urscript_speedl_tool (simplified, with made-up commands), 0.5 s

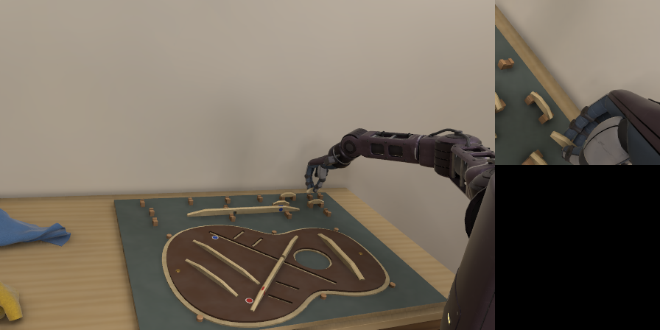R 254 496 1195, -3 100 5, -57 -6 82, 4, tips 13 31 104, 20 47 105, 6 47 105, -8 35 52, -18 33 47. Base. Camera 558, 5 35 93, 99 -13 0

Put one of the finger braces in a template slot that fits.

speedl(in_tool([0.099, -0.058, -0.005, 0.01, 0.03, -0.71]), a=5)
rq_move(255)
set_thumb([0.000, 0.000, 0.000])
set_index([0.000, 0.000, 0.000])
set_middle([0.000, 0.000, 0.000])
set_ring([0.000, 0.000, 0.000])
set_little([0.000, 0.000, 0.000])
set_base([0.000, 0.000, 0.000])
